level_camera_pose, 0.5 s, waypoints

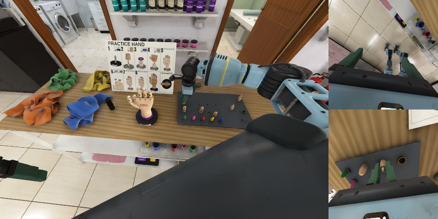R 119 472 456, 0 100 0, 10 0 100, 16. L -329 279 14, 0 100 0, 91 0 41, 110. Base. Head -24 51. Camera 1311, 0 78 63, 100 0 0
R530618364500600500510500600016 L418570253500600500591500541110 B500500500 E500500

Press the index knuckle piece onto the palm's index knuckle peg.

R521596361500600500510500600000
